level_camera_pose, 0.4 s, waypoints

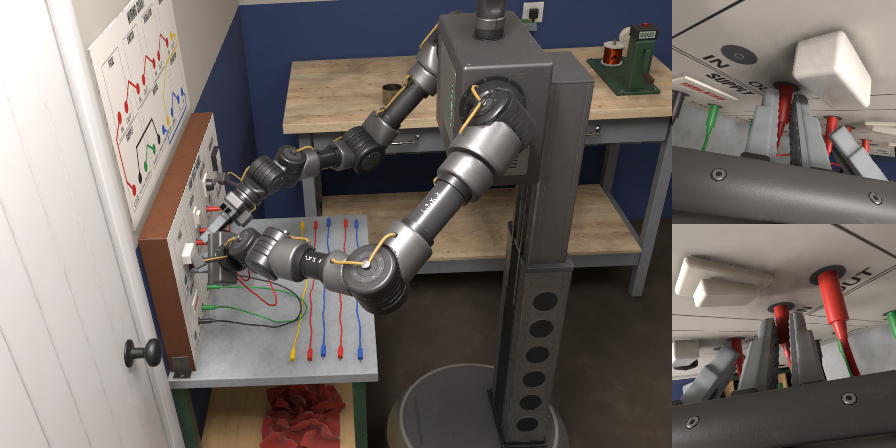R -352 906 1359, -70 51 -50, 0 71 71, 11. L -355 906 1251, -71 51 49, 0 -70 71, 11. Base. Camera 1128, -3 54 84, 100 5 0
R412727590430551450500571571011 L411726563429551549500430571011 B500500500

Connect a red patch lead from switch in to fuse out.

R412727590430550450500571571027 L412726563429550549500430571027
